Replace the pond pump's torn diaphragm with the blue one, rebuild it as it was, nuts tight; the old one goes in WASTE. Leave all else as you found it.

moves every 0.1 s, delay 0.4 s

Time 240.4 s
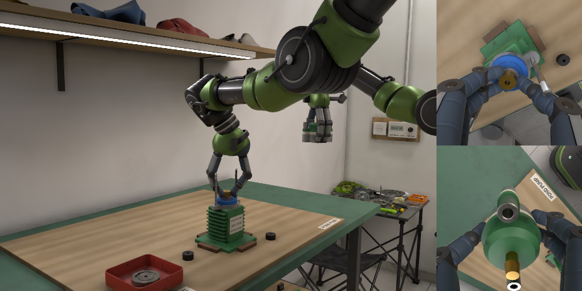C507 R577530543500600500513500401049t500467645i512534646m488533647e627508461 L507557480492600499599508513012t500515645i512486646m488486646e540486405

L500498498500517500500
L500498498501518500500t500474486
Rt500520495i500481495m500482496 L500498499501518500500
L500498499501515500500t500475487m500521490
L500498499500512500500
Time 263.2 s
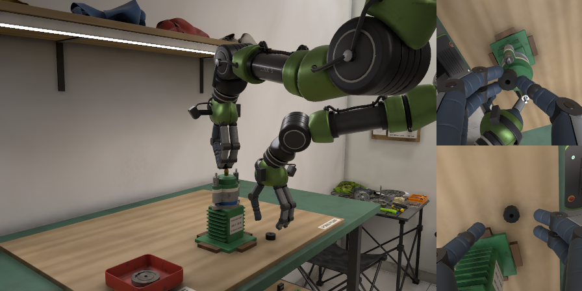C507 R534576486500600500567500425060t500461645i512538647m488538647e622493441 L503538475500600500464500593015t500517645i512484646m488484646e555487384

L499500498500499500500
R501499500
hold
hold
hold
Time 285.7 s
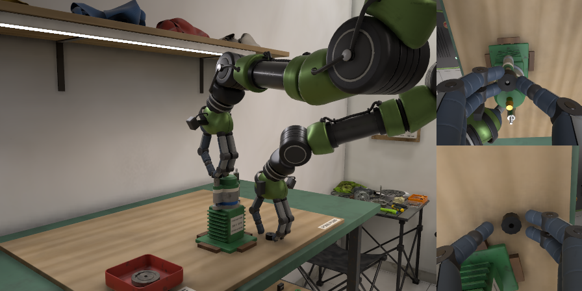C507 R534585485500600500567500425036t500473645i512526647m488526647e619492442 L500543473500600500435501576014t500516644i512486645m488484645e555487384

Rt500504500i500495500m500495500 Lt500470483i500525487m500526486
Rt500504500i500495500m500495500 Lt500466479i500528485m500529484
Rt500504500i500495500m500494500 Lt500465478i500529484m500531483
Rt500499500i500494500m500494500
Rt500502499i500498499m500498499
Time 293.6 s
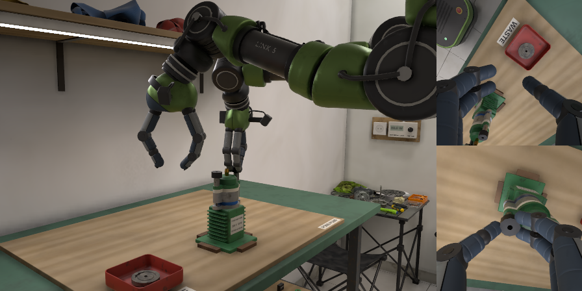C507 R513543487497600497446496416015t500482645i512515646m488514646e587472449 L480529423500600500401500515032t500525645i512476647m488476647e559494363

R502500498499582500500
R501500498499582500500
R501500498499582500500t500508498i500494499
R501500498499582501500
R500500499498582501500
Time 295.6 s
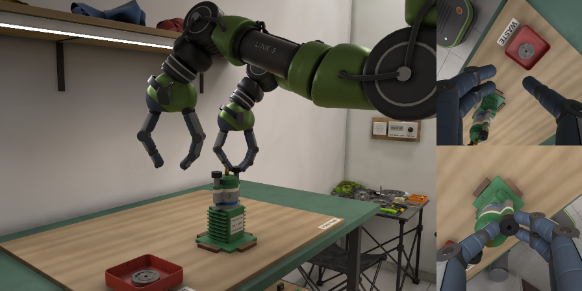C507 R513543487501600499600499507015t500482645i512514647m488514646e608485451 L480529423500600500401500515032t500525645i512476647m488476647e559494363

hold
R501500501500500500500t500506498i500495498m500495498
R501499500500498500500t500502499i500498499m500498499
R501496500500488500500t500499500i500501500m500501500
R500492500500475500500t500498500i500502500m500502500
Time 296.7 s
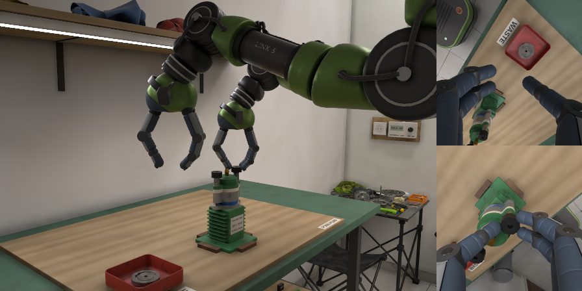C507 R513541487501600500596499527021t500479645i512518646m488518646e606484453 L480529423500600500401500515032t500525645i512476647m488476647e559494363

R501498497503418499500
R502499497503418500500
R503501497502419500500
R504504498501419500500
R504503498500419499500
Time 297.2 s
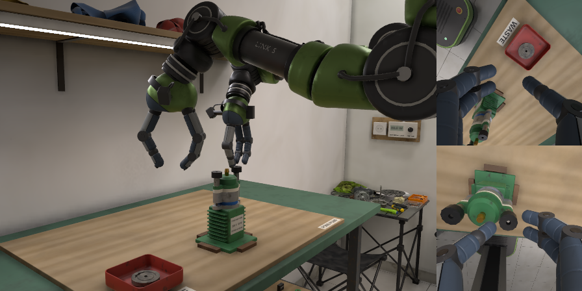C507 R513539487501600504527496596032t500475645i512524647m488525646e591471461 L480529423500600500401500515032t500525645i512476647m488476647e559494363

R504501499499418499500
R504499499499418499500
R504497499499418499500
R504495499500418499500
R504492500501419498500
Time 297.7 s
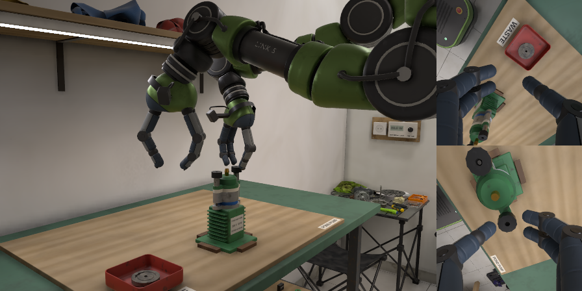C507 R513541488495600506429492570033t500475645i512524647m488525646e577456462 L480529423500600500401500515032t500525645i512476647m488476647e559494363

R503492500502419497500
R503494501503419496500
R502496500504418496500
R502498501505418497500
R502498500505418498500
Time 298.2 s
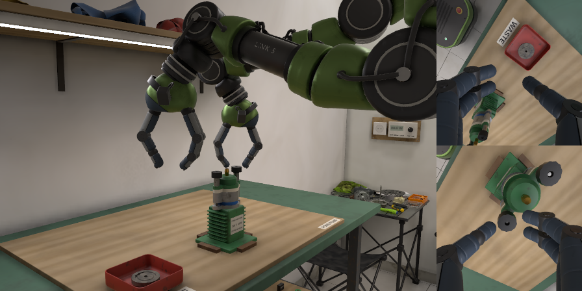C507 R513540487493600498404493471033t500475645i512524647m488525646e580463454 L480529423500600500401500515032t500525645i512476647m488476647e559494363

R503499501504419499500
R503502500503419500500
R502507501502421501500
R501510501502430501500
R500510502502444502500
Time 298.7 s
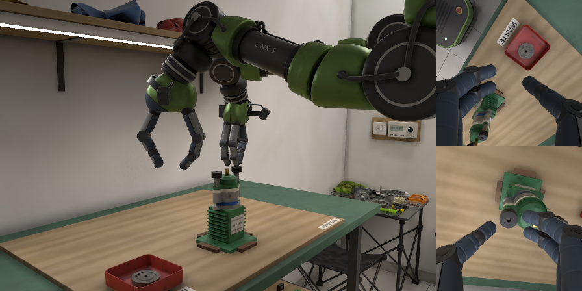C507 R512539487499600498479497402033t500475645i512524647m488525646e594478446 L480529423500600500401500515032t500525645i512476647m488476647e559494363

R500507501501464502500
hold
R501501500500492501500
hold
hold
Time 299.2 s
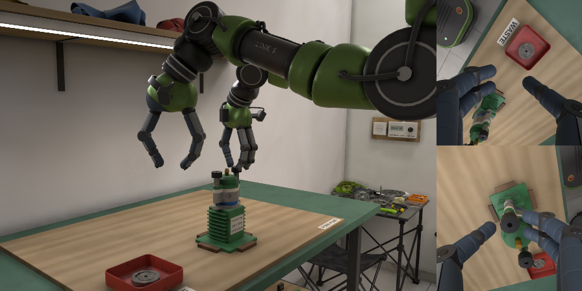C507 R513542487501600499566499425033t500475645i512524647m488525646e606486446 L480529423500600500401500515032t500525645i512476647m488476647e559494363

hold
Rt500504500i500496500m500496500
R501499499t500507500i500493500m500493500
Rt500511497i500491498m500491498
R501499499500503500500t500502500i500497500m500498500
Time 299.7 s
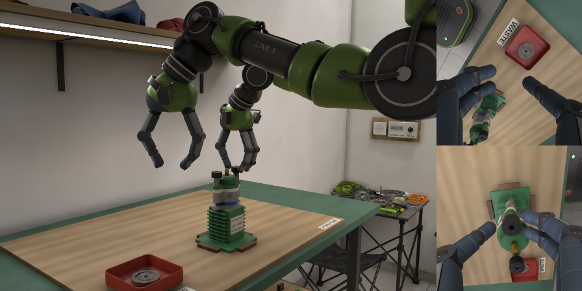C507 R513542488500600500574500433033t500475645i512524647m488525646e607486446 L480529423500600500401500515032t500525645i512476647m488476647e559494363

R501499499500512500500t500503501i500496501m500496501
R502499499500525500500t500514494i500488496m500488496
R502500499500544499500t500530483i500476489m500475489
R502500499500561499500t500527485i500479490m500479490
R502499499500573499500t500528485i500478490m500478491
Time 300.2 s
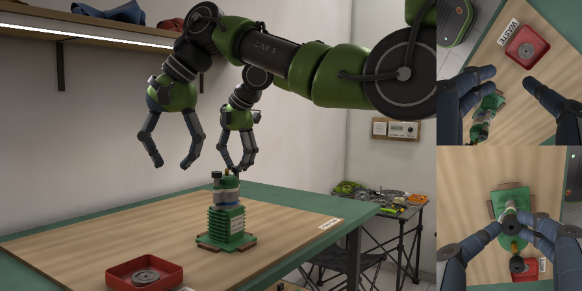C507 R513542488500600499572500430019t500482645i512518647m488519647e607486446 L480529423500600500401500515032t500525645i512476647m488476647e559494363

R502498499501579500500t500529484i500476489m500477490
R502499499500581500500t500531481i500474487m500475488
R503499499498582501500t500531482i500475488
R503499499497582501500t500530483m500477489
R502499499497582502500t500529484i500476489
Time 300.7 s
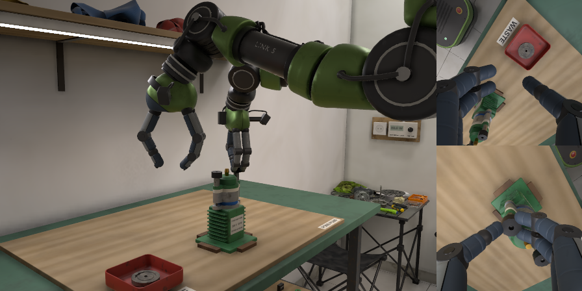C507 R513543488500600498507498400013t500485644i512515646m488515646e597480446 L480529423500600500401500515032t500525645i512476647m488476647e559494363

R502499498498582502500
R502499498499582501500
R502499497499582500500t500528484
R502499497499582500500m500478490
R502499497499582500500t500528485i500477489
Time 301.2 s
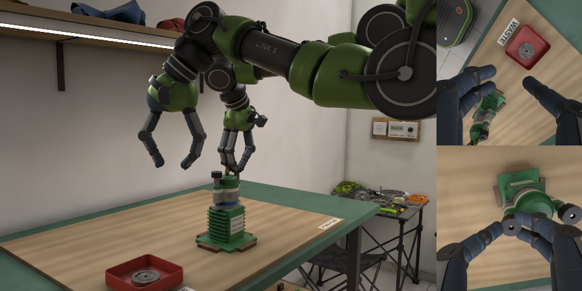C507 R513543488494600497416493446013t500485644i512515646m488515646e582465453 L481529423500600500401500515032t500525645i512476647m488476647e559494363

R501499498499583500500t500528484i500476489m500477489
R501499498499583500500
R501499499498583500500
R501499499497582500500
R501499500495582500500t500529484i500475488m500476489
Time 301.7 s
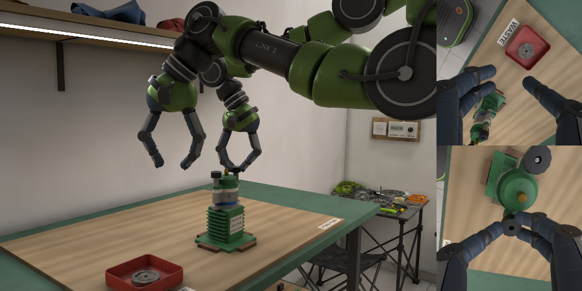C507 R513543487493600505412492547013t500485643i512515646m488515646e575453461 L480529423500600500401500515032t500525645i512476647m488476647e559494363

R501499501494582501500
R501498501494583502500
R502498501495583502500
R502498501496583503500
R502499501497582503500
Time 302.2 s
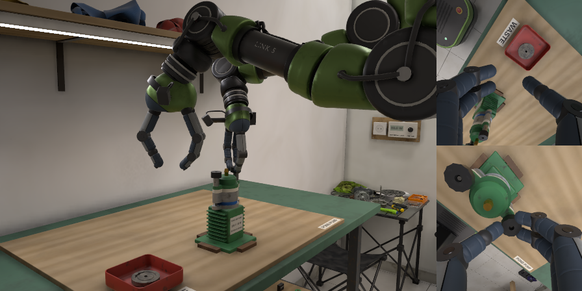C507 R512543487500600506498494600013t500485643i512515646m488515646e587467462 L480529423500600500401500515032t500525645i512476647m488476647e559494363

R502499500498580503500
R502498500499570503500
R502498500500557503500t500529484i500476488m500477489
R502498499500537503500
R502498499500521502500t500528485i500477489m500478490
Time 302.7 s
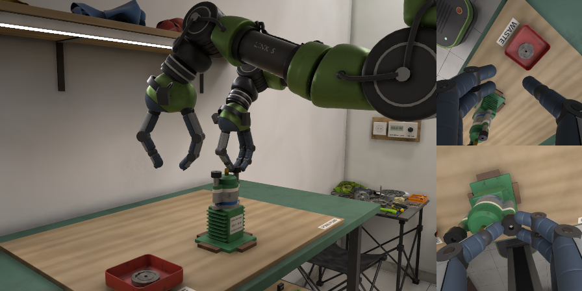C507 R512543487502600501587498550013t500485643i512515646m488515646e603482455 L480529423500600500401500515032t500525645i512476647m488476647e559494363

hold
hold
hold
hold
R502499499t500527486i500478490m500479490
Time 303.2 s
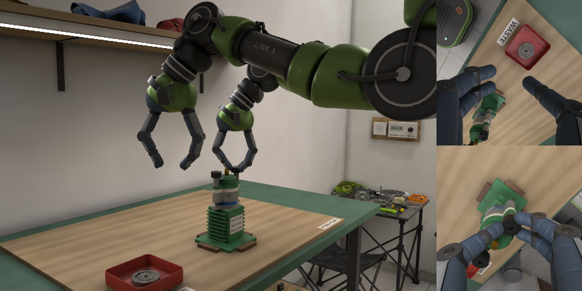C507 R512543487500600500600500501013t500485644i512515646m488515646e608486450 L480529423500600500401500515032t500525645i512476647m488476647e559494363

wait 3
Rt500524488i500481491m500482492
R502498498500497500500t500510496i500492497m500492497
R502495498500488500500t500499500i500501500m500501500
R503492498500475500500t500498500i500502500m500502500
R503488498500455500500t500498500i500503500m500503500
R502486498500438500500t500497500i500503500m500504500
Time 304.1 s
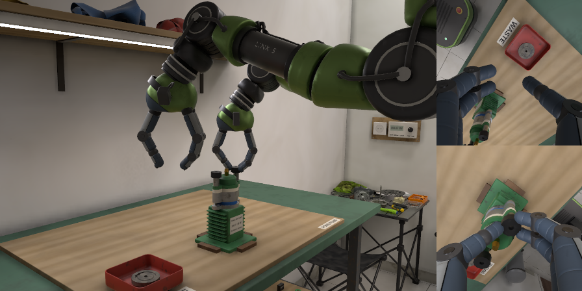C507 R512543487500600500600500500014t500484644i512515646m488515646e608486450 L480529423500600500401500515032t500525645i512476647m488476647e559494363

R501489499500427500500t500494500i500506500m500506500
R500493499500421500500t500495501m500506501
R500496499500419500500t500496501
R501498498501418499500i500502501
R502498497501419499500
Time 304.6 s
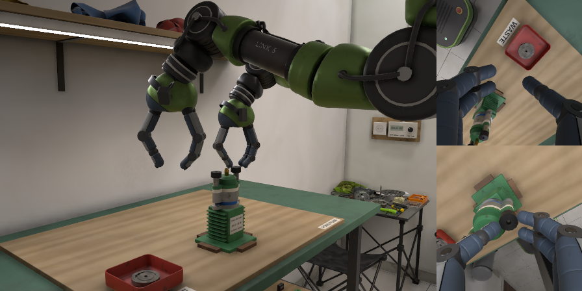C507 R513540487502600501585498553024t500479644i512520646m488520646e603482455 L480529423500600500401500515032t500525645i512476647m488476647e559494363

R503498497502419500500i500501500m500501500
R503501497501419500500
R503503498501419500500
R503503498500418499500
R504501499499418499500
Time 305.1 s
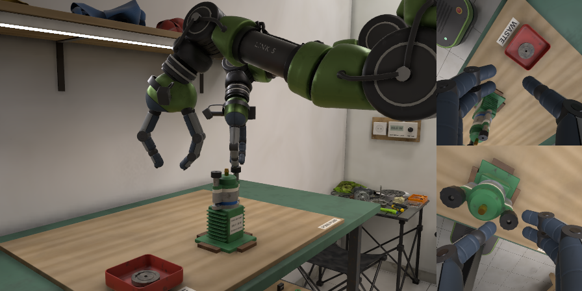C507 R513539487500600505495495600032t500475645i512524647m488524647e588468462 L480529423500600500401500515032t500525645i512476647m488476647e559494363

R504499499499418499500
R505497499499418499500
R504494499500418499500
R505492500501419498500
R504492500502419497500
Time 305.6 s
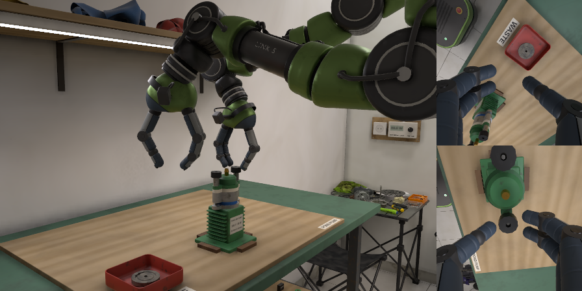C507 R512541488494600503410493544032t500475645i512524646m488524647e574451462 L480529423500600500401500515032t500525645i512476647m488476647e559494363

R504494500503419497500
R503496500504418497500
R502498500504418497500
R502498500504418498500
R502499501504419499500
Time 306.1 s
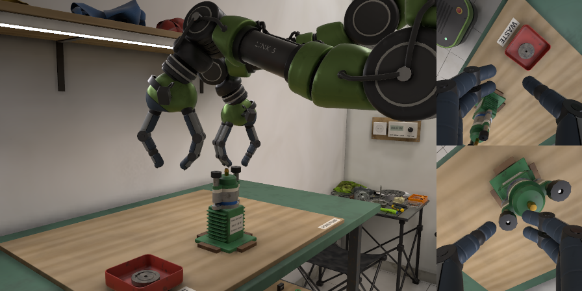C507 R513539487495600497418494443032t500475645i512524646m488524647e582466452 L480529423500600500401500515032t500525645i512476647m488476647e559494363

R502503500503419500500
R502507501502421501500
R501509501502430501500
R501509502502444502500
R500507501501464502500
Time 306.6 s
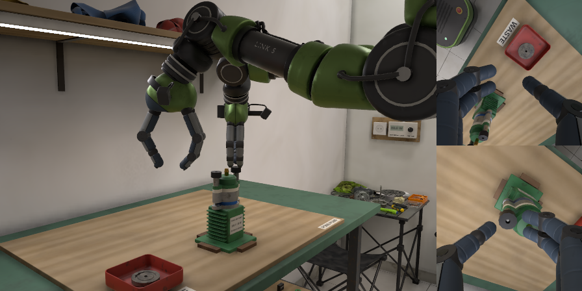C507 R512539487500600498511498401032t500475645i512524646m488524647e597481446 L480529423500600500401500515032t500525645i512476647m488476647e559494363

R501504501501480501500
hold
hold
hold
hold
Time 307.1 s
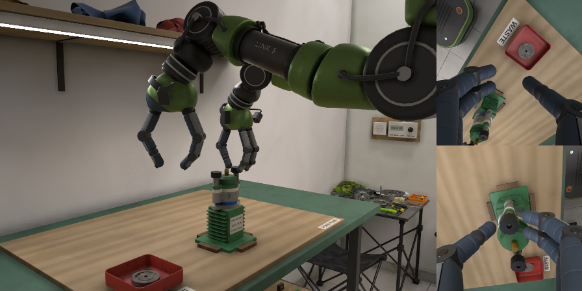C507 R513542487500600500572500431032t500475645i512524646m488524647e607486446 L480529423500600500401500515032t500525645i512476647m488476647e559494363

R500499500500501501500t500504500i500496500m500496500
Rt500505500i500490500m500495500
Ri500496500m500495500
R501499500500503500500t500505500i500495500m500495500
R501499500500512500500t500505500i500496500m500495500
R501499500500525500500t500501500i500499500m500499500
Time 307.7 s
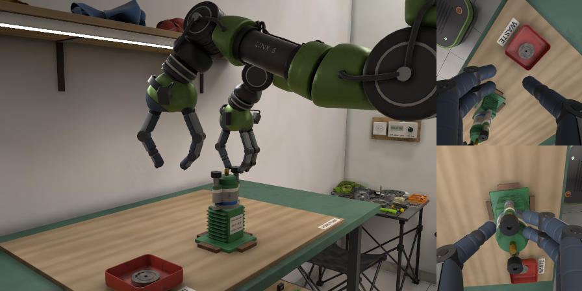C507 R512543487500600500574500433029t500477645i512522646m488523647e607486446 L480529423500600500401500515032t500525645i512476647m488476647e559494363

R502499500500544500500t500514494i500489496m500489496
R502499499499561500500t500524487i500481491m500481491
R502499500500573500500t500525487i500480491m500481492
R502498499500579500500t500526486i500480491m500482492
R502498499499581500500t500529483i500477489m500479490
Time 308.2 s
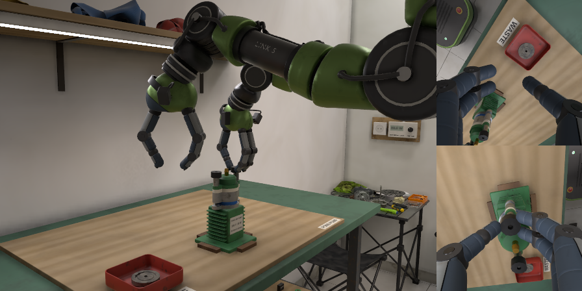C507 R512543488500600500564500423018t500482646i512517647m488517647e605485445 L480529423500600500401500515032t500525645i512476647m488476647e559494363

R503498499498582501500m500478490
R503498499497582502500t500529483
R503498498496582502500t500530483i500476488m500477489
R503498498497582502500
R502498497498582502500t500530482i500475487m500476488
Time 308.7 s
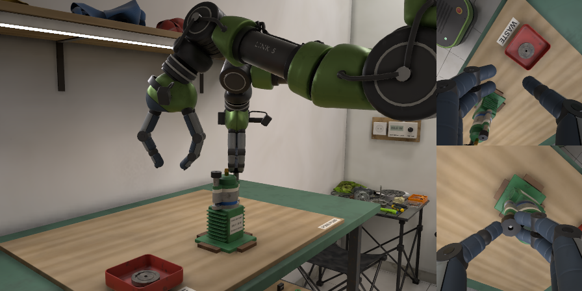C507 R513543488498600497475497403013t500484644i512515645m488514645e590475448 L480529423500600500401500515032t500525645i512476647m488476647e559494363

R502498497499582501500
R501498497499582500500
R501498497499582500500t500531482i500474487m500475488
R500498497499583500500t500532481i500473486m500474487
R500498497499583500500t500533480i500472486
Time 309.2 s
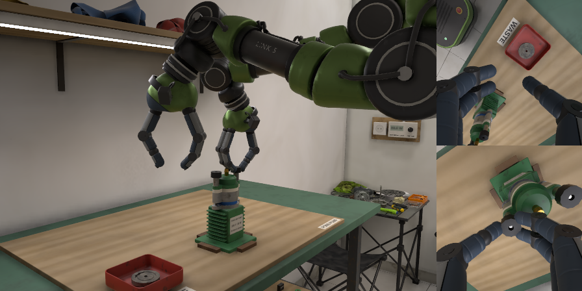C507 R513543488492600499404492475013t500485643i512515645m488514645e578460456 L481529423500600500401500515032t500525645i512476647m488476647e559494363

R499498498498582500500
R499498499497582500500
R499498499495582500500
R499498500494582501500
R499498500493582502500t500532481
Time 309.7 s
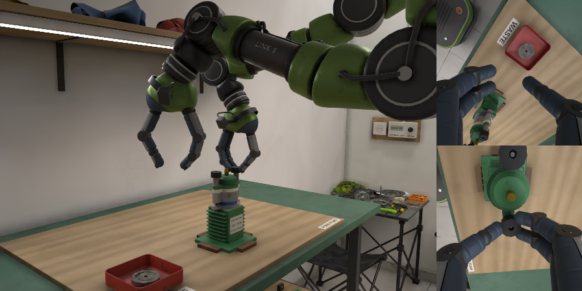C507 R513543487495600508432491572013t500485643i512515645m488514645e579458462 L480529423500600500401500515032t500525645i512476647m488476647e559494363

R500497501494582503500
R500497501496583504500
R501497501498583504500
R501498500499581504500
R501497500499570504500
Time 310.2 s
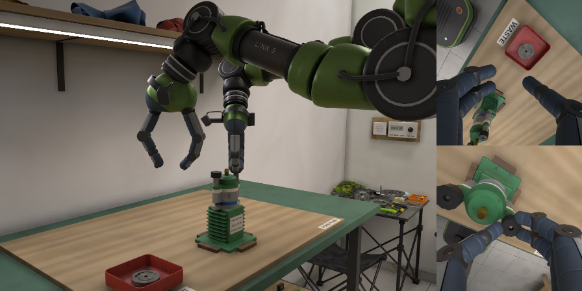C507 R512543487503600504530495595013t500485643i512515645m488514645e593473460 L480529423500600500401500515032t500525645i512476647m488476647e559494363

R501497500499557503500
R501497500500537503500
hold
Rt500531481i500473486m500475487
hold
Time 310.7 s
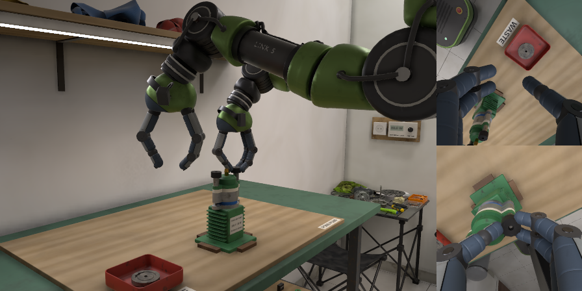C507 R512543487502600500597498524013t500485643i512514645m488514645e606485452 L480529423500600500401500515032t500525645i512476647m488476647e559494363

Rt500528485i500476488m500478490
hold
Rt500520491i500483493m500485494
Rt500507497i500494498m500495498
R501497499500498501500t500499500i500501500m500501500
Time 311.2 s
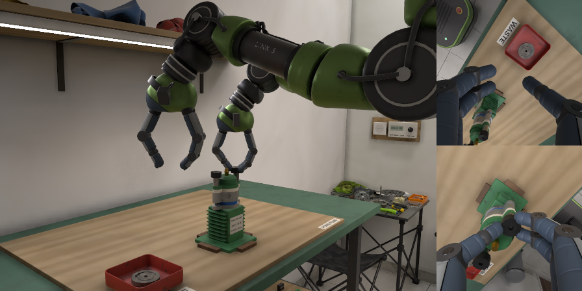C507 R512543487501600500600499500013t500484643i512515645m488514645e608486450 L480529423500600500401500515032t500525645i512476647m488476647e559494363

R501495499500488500500t500498500i500502500m500502500
R501492499500475500500t500498500i500502500m500503500
R501489499500456500500t500497500i500503500m500503500
R502487499500439500500t500494500i500506500m500507500
R501489499500427500500t500495501
R501493499500421499500
R501496498500419499500t500498501m500502501
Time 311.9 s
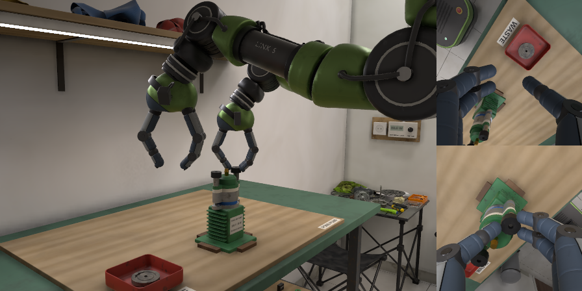C507 R512542487500600500599500514020t500481644i512518646m488518646e607485451 L480529423500600500401500515032t500525645i512476647m488476647e559494363

R501498498501419499500
R502498497502419499500
R502498497503418500500
R503501497502418500500
R503503498501418500500
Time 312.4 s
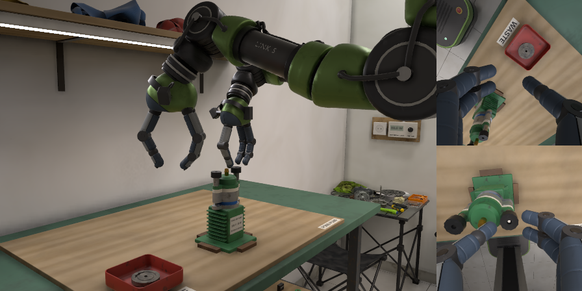C507 R513539487502600503547497588032t500475645i512524646m488524646e594474460 L480529423500600500401500515032t500525645i512476647m488476647e559494363

R504503498500419499500
R504501499499419499500
R504499499499418499500
R504497499499418499500
R505495499500418499500
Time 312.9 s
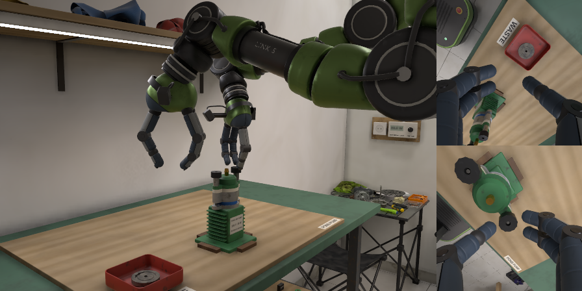C507 R512541487496600506445493583032t500475645i512524646m488524647e579457463 L480529423500600500401500515032t500525645i512476647m488476647e559494363

R505492500501419498500
R505492500502419497500
R503494500503419496500
R502496500504418496500
R502497500505418497500
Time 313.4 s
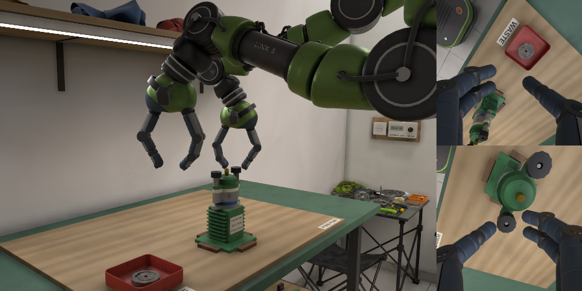C507 R512541488493600499401493492032t500475645i512524646m488524647e578459456 L480529423500600500401500515032t500525645i512476647m488476647e559494363

R502498500505418498500
R503499501504419499500
R503503500503419500500
R502507501502421501500
R501509501502430501500
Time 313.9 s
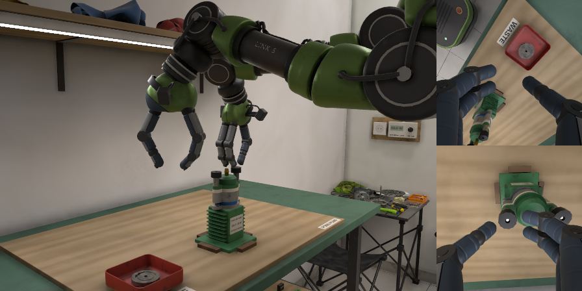C507 R512539487498600497459497409032t500475645i512524646m488524647e590475447 L480529423500600500401500515032t500525645i512476647m488476647e559494363

R500509502502444502500
R500507501501464502500
hold
R501502500500492501500
hold
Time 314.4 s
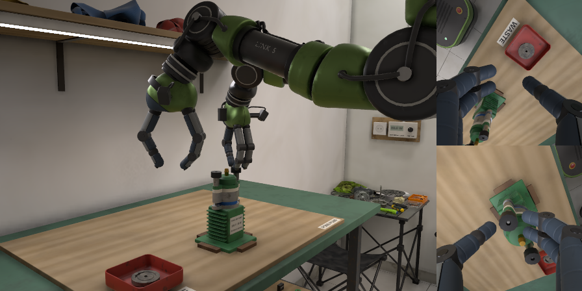C507 R512541487501600499556499417032t500475645i512524646m488524647e605485445 L480529423500600500401500515032t500525645i512476647m488476647e559494363

hold
hold
Rt500503500i500497500m500495500
R502499500500500499500t500511500i500489500m500488500
Rt500511500i500489500
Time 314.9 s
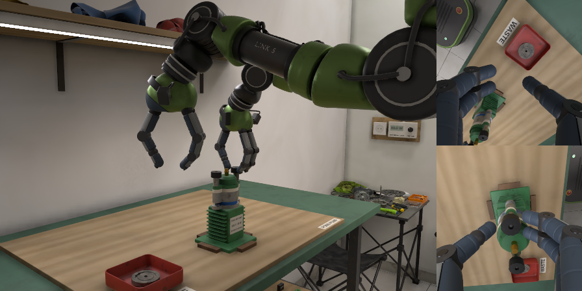C507 R512543488499600500574500433032t500475645i512524646m488524647e607486446 L480529423500600500401500515032t500525645i512476647m488476647e559494363

R501498499500504499500t500511496i500491498m500491497
R501499499500523500500t500525486i500481491m500480490
R502499499500546500500t500537474i500470483m500469482
R502498500500565500500t500538473i500469483m500468482
R502497499501572500500t500538472i500469482
